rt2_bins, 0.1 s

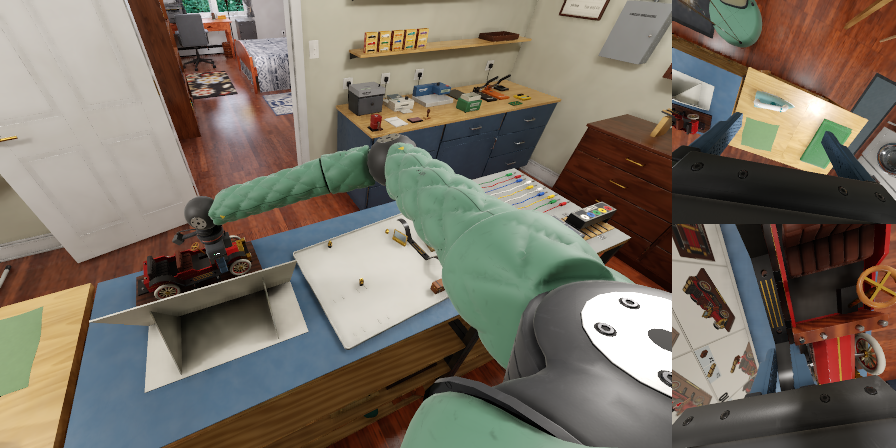R 816 -86 91, 0 0 -100, 99 -12 0, 19. L 469 650 656, 0 0 -100, 0 100 0, 110. Base. Head -34 41. Camera 133 -41 790, 62 -42 -66, -56 -83 1

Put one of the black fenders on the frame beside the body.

0 128 128 127 128 128 128 234 128 128 128 128 128 128 0 128 128 128 128 128
